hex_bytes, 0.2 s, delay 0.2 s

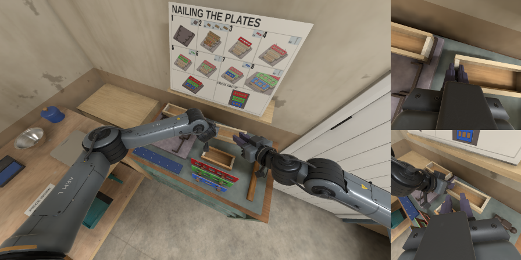R 181 491 272, -37 50 78, 90 0 43, 22. L 83 620 402, 20 78 60, 95 0 -32, 11. Base. Head 8 58. Camera 728, 0 85 53, 100 0 0

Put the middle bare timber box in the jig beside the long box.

800800800800800800C567B86077AA7CE835817FFF800800800800800
